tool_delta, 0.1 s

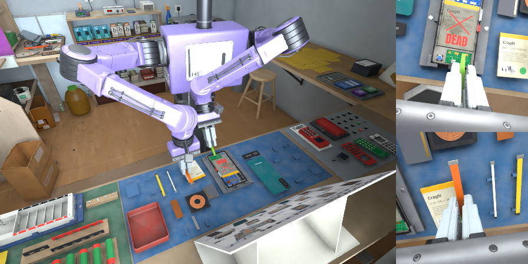R -43 569 507, 2 100 -3, -91 1 -41, 9. L 51 554 622, 19 87 -45, -92 0 -40, 10. Base. Camera 618, 0 62 78, 100 0 0

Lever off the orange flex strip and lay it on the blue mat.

R492576502499502500499 L507485482501509499490 B500500500
